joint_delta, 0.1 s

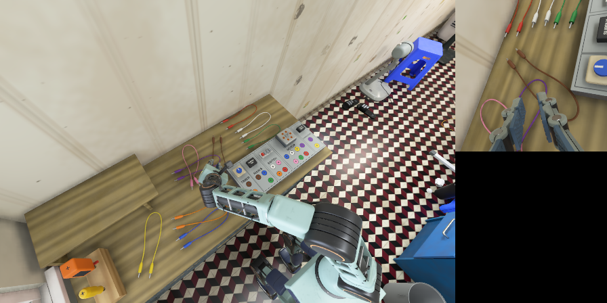R joints -30 33 -3 99 -59 44 -45, 637 122 111, 56 -40 -73, -80 -51 -33, 21. Torso joints 308. Base. Camera 314 325 952, 36 -30 -88, -58 -81 4

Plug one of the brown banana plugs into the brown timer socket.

R503551471480400469439500
